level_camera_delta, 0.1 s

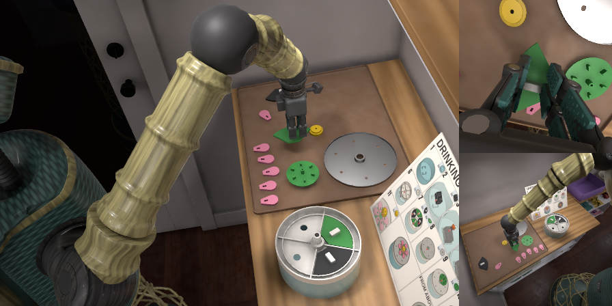R 26 1048 1012, -1 100 1, 9 1 -100, 25. Base. Camera 1142, -12 74 66, 99 16 0

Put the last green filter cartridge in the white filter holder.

R500450492500499500475 B500500500
